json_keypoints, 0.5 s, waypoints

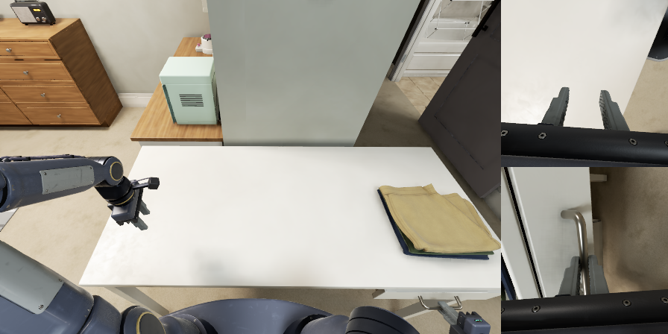R 195 -619 724, 79 -1 -62, -62 0 -79, 11. L 384 318 961, 1 -8 -100, -99 -16 0, 40. Base. Head 0 49. Camera 48 0 1577, 66 0 -75, 0 -100 0
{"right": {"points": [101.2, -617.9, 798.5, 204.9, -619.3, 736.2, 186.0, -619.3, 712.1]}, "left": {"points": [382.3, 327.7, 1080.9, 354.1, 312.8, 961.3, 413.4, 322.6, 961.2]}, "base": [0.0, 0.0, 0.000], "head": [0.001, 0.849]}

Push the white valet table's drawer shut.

{"right": {"points": [109.0, -618.9, 797.0, 209.5, -619.6, 730.6, 197.1, -619.5, 714.9]}, "left": {"points": [382.4, 327.5, 1080.9, 354.2, 312.7, 961.3, 413.5, 322.5, 961.2]}}
